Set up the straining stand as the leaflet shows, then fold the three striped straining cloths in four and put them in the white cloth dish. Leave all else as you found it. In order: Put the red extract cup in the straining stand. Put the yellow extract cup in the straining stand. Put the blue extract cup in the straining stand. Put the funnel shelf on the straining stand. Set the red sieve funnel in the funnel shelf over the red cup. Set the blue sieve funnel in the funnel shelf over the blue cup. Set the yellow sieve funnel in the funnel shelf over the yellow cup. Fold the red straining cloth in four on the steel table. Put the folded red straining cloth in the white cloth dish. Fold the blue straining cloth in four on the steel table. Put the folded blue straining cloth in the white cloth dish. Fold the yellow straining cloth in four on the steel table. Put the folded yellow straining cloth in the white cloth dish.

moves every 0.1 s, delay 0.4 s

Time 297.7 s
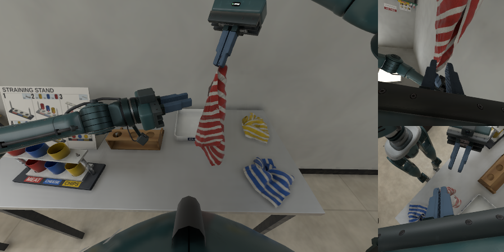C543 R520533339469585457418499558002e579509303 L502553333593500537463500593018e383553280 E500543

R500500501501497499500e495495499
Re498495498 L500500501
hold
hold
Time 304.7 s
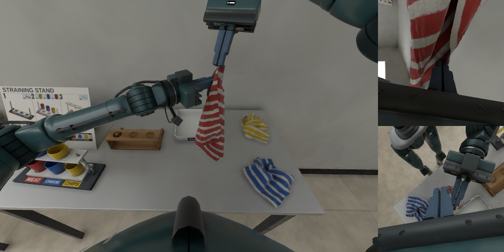C543 R519533339477587456412501547002e573507304 L522549351586500551449500586002e405562298 E500543

L500500500500500500509
hold
hold
hold
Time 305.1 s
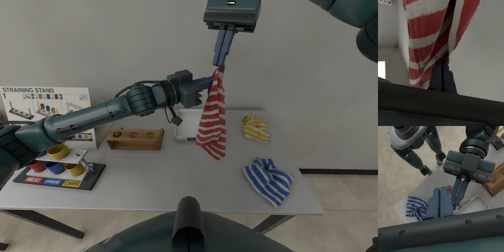C543 R519533339477587456412501547002e573507304 L522549351586500551449500586002e405562298 E500543

hold
hold
hold
hold
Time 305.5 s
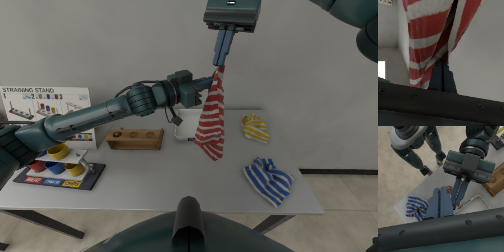C543 R520533339477587456412501547002e573507304 L522549351586500551449500586002e405562298 E500543

hold
hold
hold
hold
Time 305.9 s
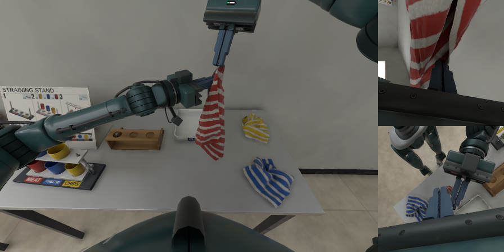C543 R520533339477587456412501547002e573507304 L522549351586500551449500586002e405562298 E500543

hold
hold
hold
hold
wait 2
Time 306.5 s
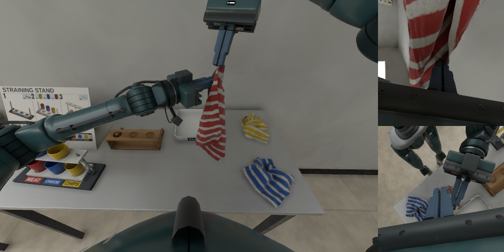C543 R520533339477587456412501547002e573507304 L522549351586500551449500586002e405562298 E500543

hold
hold
hold
hold
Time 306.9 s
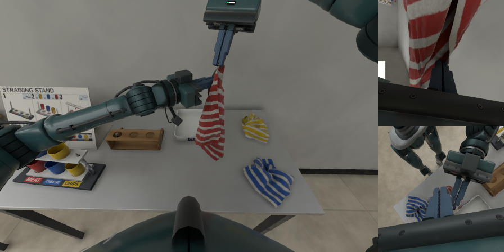C543 R519533339477587456412501547002e573507304 L522549351586500551449500586002e405562298 E500543

hold
hold
hold
hold
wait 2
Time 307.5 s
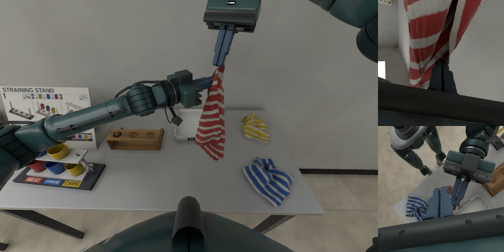C543 R520533339477587456412501547002e573507304 L522549351586500551449500586002e405562298 E500543

hold
L500500500500500500520
hold
hold
hold
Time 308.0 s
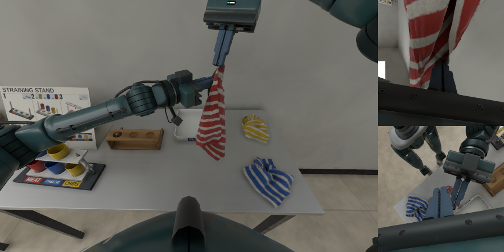C543 R520533339477587456412501547002e573507304 L522549351586500551449500586002e405562298 E500543

hold
hold
hold
hold
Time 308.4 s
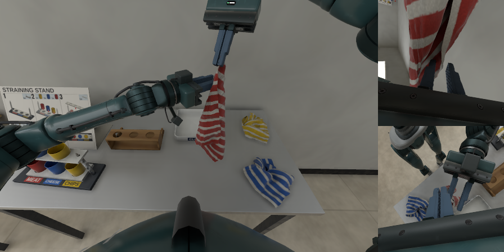C543 R520533339477587456412501547002e573507304 L522549351586500551449500586022e405562298 E500543

L498500498
L494500496
L490500494
L486500492
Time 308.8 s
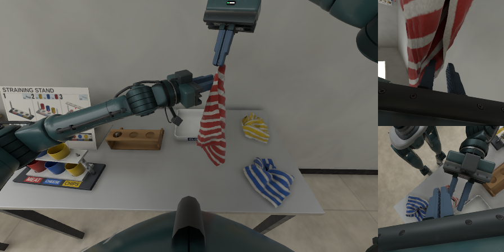C543 R520533339477587456412501547002e573507304 L522549351586500551449500586022e405562298 E500543

L483500490
R498500500 L480500488
R495501499 L475500487
R491501499501499500500 L471500486499500501500
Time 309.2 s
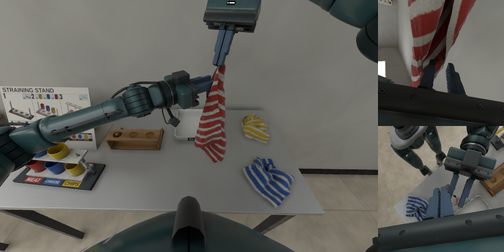C543 R519533339477587456412501547002e573507304 L519549349586500551449500586022e402562296 E500543

R487501499502499499500 L468500485499500502500
R484501499502500499500 L466500484499500502500
R483501498502500499500 L466501484499500502500
R483501499502500499500 L466500484499500503500
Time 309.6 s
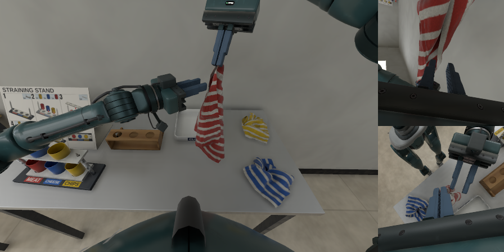C543 R518533339477587456412501547002e572507304 L510549344586500551449500586022e394561290 E500543

R483501499502500499500 L467500485499501503500
R484501499 L468501485499501503503
R486501499502500500500 L474501489498500502500
R489502499 L482501493498500502500
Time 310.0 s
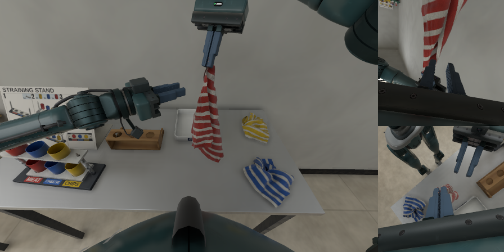C543 R512534339478588458412500547002e568507305 L495549337586504551449500586022e381553277 E500543

R491502499501500499500e493496498 L486502495499501503500
R492501500 L486502495499501503500
R490501499501500500500 L486502495499500503500e498485485
R490502499501500500500 L488503496498501503500e498491487
